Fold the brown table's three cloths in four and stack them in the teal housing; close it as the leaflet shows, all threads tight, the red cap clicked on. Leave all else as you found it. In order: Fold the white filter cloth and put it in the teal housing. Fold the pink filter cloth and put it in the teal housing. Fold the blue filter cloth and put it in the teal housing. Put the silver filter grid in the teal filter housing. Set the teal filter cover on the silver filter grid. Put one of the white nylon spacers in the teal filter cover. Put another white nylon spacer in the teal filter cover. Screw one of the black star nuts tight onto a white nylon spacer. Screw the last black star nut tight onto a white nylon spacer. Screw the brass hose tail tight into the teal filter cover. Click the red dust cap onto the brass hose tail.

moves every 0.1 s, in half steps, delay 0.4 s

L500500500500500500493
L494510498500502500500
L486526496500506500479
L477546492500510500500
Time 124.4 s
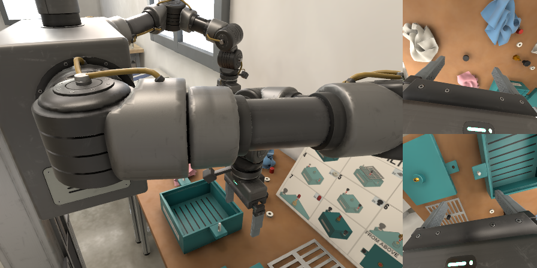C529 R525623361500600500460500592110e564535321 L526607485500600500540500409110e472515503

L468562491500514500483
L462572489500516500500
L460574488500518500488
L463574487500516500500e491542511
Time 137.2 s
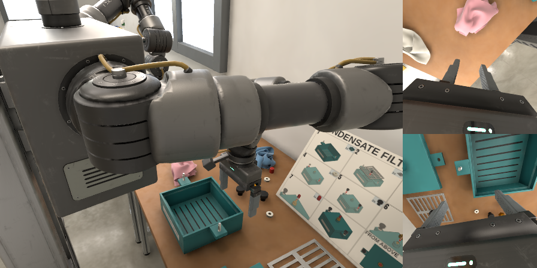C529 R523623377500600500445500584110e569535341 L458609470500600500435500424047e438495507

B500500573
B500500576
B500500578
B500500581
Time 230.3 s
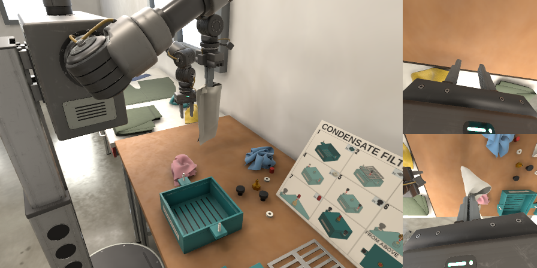C529 R507578485500600500562500422002e517490426 L480638542500600499409499460040e433534561

hold
B500500493
B500500477
L502500497 B500500460
R504500493 B500500451
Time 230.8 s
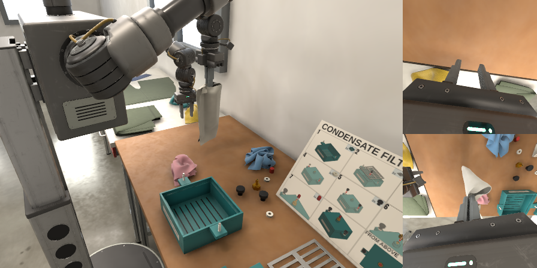C529 R507578485500600500562500422002e517490426 L480638542500600499409499460040e433534561

B500500454
B500500466
hold
R492498509 L494500508
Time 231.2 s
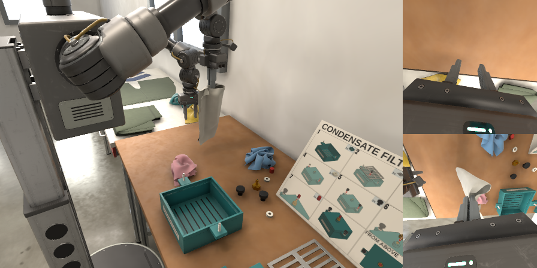C529 R510578479500600500557500418002e517490419 L487638537500600499406500465040e441534558

hold
hold
hold
hold
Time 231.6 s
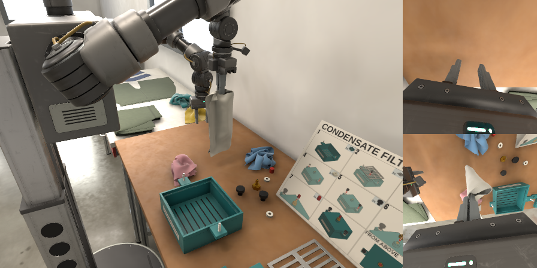C529 R516578465500600501549501413002e516490406 L499638526499600500403499475040e456534553

hold
hold
hold
hold
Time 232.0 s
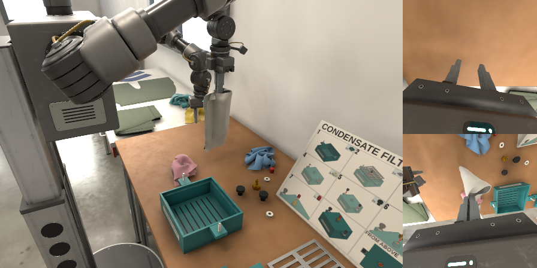C529 R515578467500600500549500413002e516490407 L498638528500600499403499475040e455534553

hold
hold
hold
R500498493500494500500
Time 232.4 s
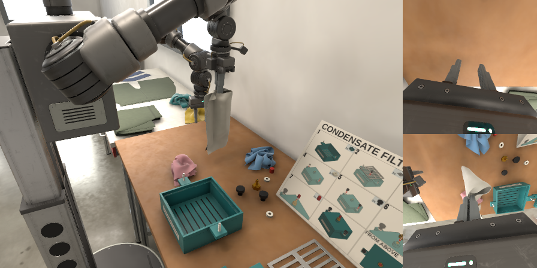C529 R515578467500600500549500413002e516490407 L498638528500600499403499475040e455534553

R501498484499488502500
R502498472501480503500
R503500463501476503500
R504500462501472503500
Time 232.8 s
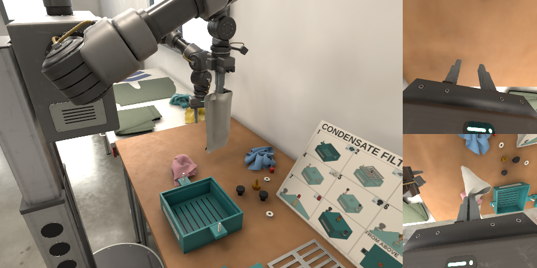C529 R516578467500600500549500413002e516490407 L499638527500600499403499475040e455534553

R504498462499472504500
R503498463499472504500
R501498462499472502500
R503498463499472502500
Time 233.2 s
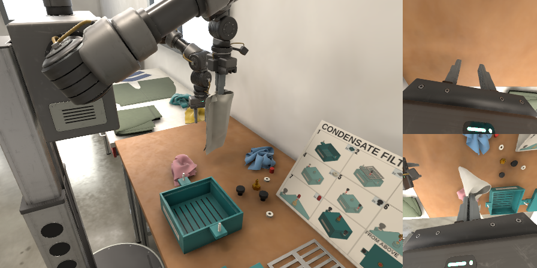C529 R516578462499600500559501420002e518489403 L498638528500600499403499475040e455534553

R503496463501472503500
R504498462499472504500
R502498461501472503500
R501500462499472502500
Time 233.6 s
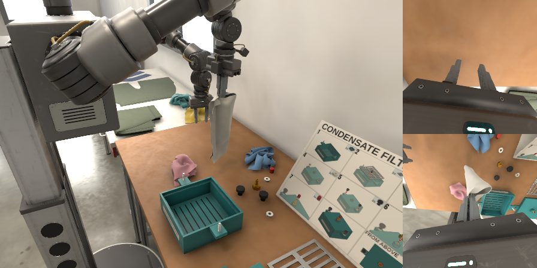C529 R516578455496600500574502433002e520488396 L498638528500600499403499475040e455534553

R500498464499472502500
R500498464499472504500
R499498461499472504500
R499500461499472504500e498490470
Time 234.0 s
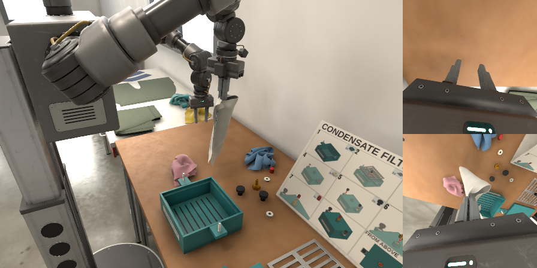C529 R517578447495600499585504448002e521487389 L498638527500600499403499475040e455534553

R499502461501472503500
R496500459501472503500
R494500455501472503500
R493502450499472504500
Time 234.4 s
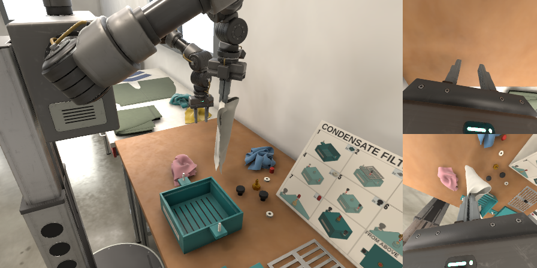C529 R517577440493600498594506466002e522486383 L498638528500600499403499475040e455534553

R492504447501472506500
R491504448501474506500
R489504447501474506500
R488504446501472506500
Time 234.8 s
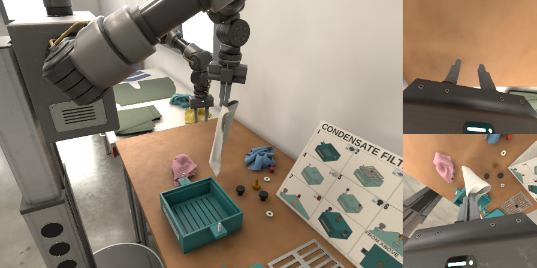C529 R517578432492600496599508485002e522484376 L498638528500600499403499475040e455534553

R486504448501472506500
R486504448501472506500
R486504448501472506500e494496458
R486504448501472506500
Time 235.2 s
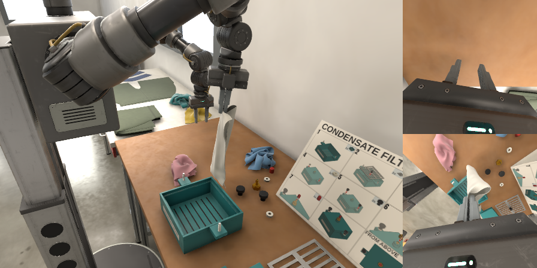C529 R515579421489599496599511503002e522485366 L499638527500600499403499475040e455534553

R486504448501472503500
R487506451501474503500
R488504456501478503500
R492502466499484504500
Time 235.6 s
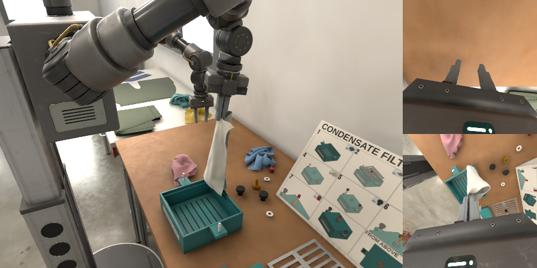C529 R512579411487599494596514523002e522485357 L498638527500600499403499475040e455534553

R492502476501488503500
R496502488501492503500
hold
hold
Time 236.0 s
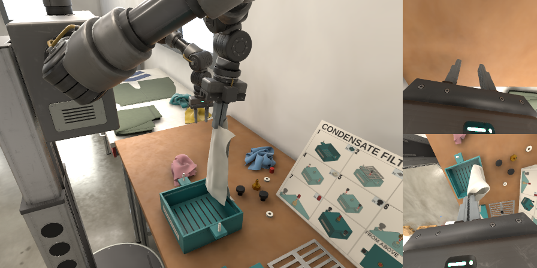C529 R510580401486599493590516540002e520486349 L498638527500600499403499475040e455534553

hold
hold
hold
hold
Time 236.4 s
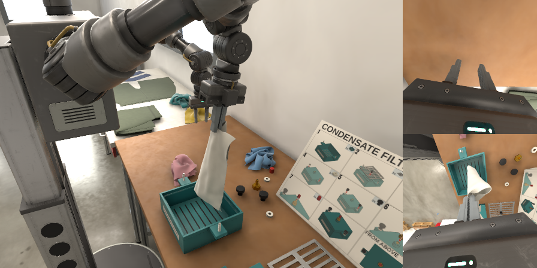C529 R509581398484598492588518545002e520486346 L498638527500600499403499475040e455534553

hold
hold
hold
hold
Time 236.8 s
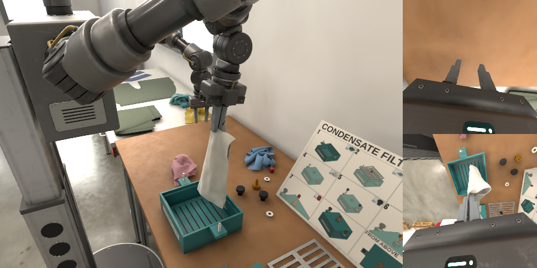C529 R509581398484598492588518545002e520486346 L498638527500600499403499475040e455534553

hold
hold
hold
hold
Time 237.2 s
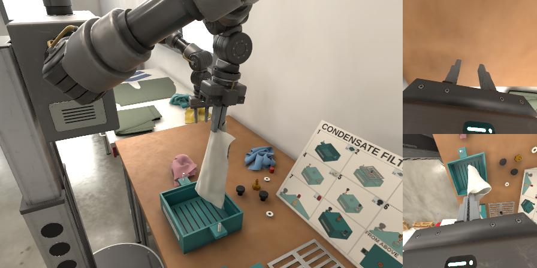C529 R509581398484598492588518545002e520486346 L498638528500600499403499475040e455534553

hold
hold
hold
hold
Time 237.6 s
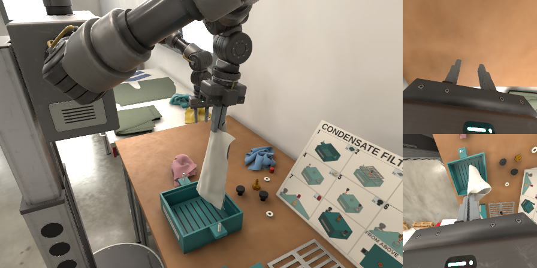C529 R509581398484598492588518545002e520486346 L498638527500600499403499475040e455534553

hold
hold
hold
hold
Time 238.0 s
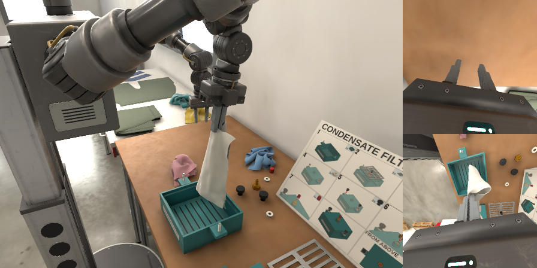C529 R509581398484598492588518545002e520486346 L498638527500600499403499475040e455534553

hold
hold
hold
hold
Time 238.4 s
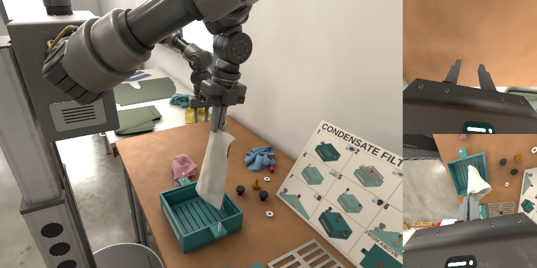C529 R509581398484598492588518545002e520486346 L498638527500600499403499475040e455534553

hold
hold
hold
hold
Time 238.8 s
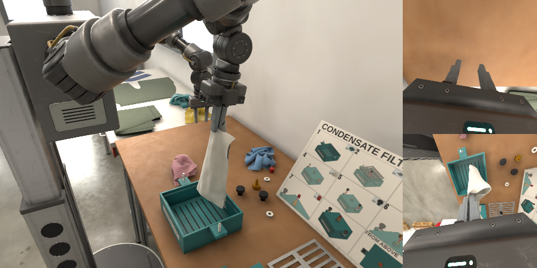C529 R509581398484598492588518545002e520486346 L498638527500600499403499475040e455534553

hold
R504502501501502498500
R511506505499506497500
R519510508501508496500
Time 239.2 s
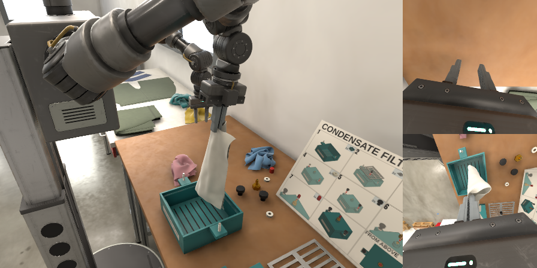C529 R509581398484598492588518545002e520486346 L498638527500600499403499475040e455534553

R522514510502510497500
R522518510502510497500
R519520508502510497500
R516524505501508496500
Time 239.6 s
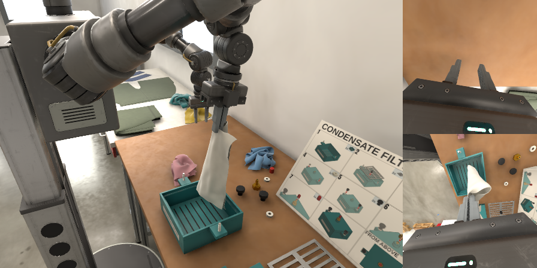C529 R510582398485599492589517543002e520487346 L498638527500600499403499475040e455534553

R513526506
R508528506
R507528504
R506528502e513530502
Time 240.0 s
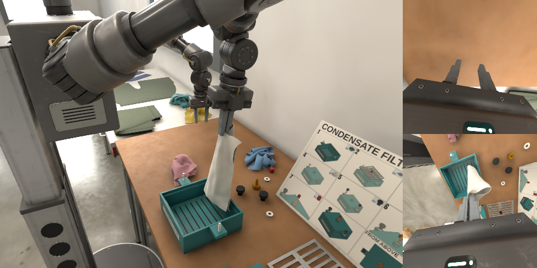C529 R515585400487599495592514537002e522489347 L499638527500600499403499475040e455534553

R504528501e514534500
R503526502
R503524502
R502518501
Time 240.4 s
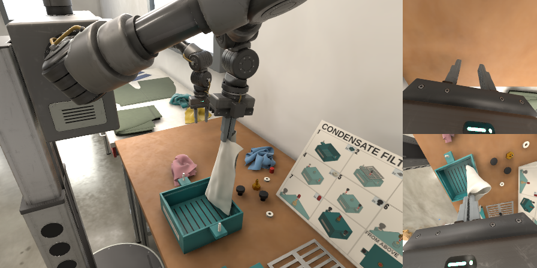C529 R517591401488599494593513536002e525493349 L498638528500600499403499475040e455534553

R502514501
hold
hold
hold
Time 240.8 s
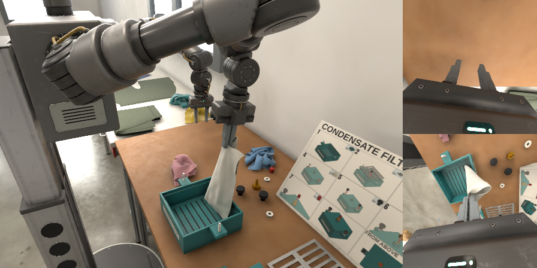C529 R517596401488599495592513536002e527499350 L499638527500600499403499475040e455534553

hold
hold
hold
hold
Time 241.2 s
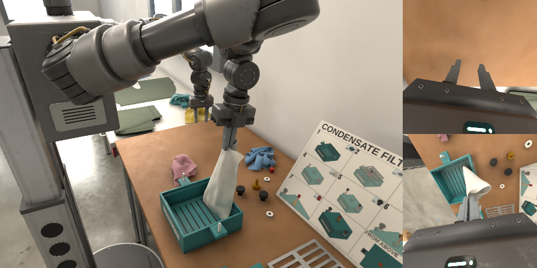C529 R518598401488599495592513536002e528500351 L499638527500600499403499475040e455534553

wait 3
R492504497501500503500
R486508493499500504500
R476512489498498506500
R471516486498498506500
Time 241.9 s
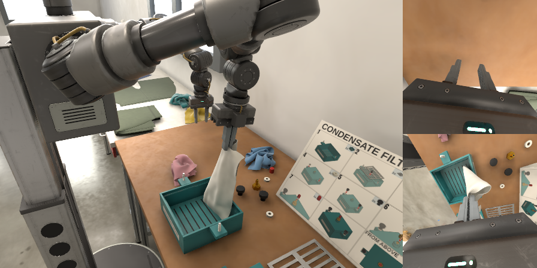C529 R518597401488599495592513536002e528500350 L498638527500600499403499475040e455534553

R469518485497498508500
R469518485497498508500
R471520486497496508500
R471522486497496508500
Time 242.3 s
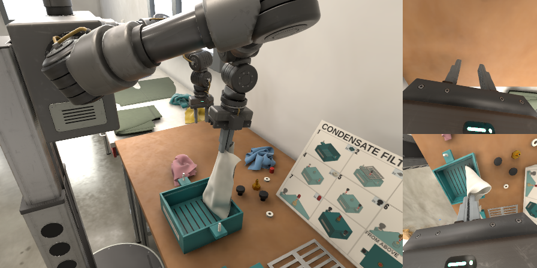C529 R514599400485599494592516536002e528501350 L499638527500600499403499475040e455534553

R473524487497496508500
R473524487497496508500
R473524487497496508500
R474524485498496506500
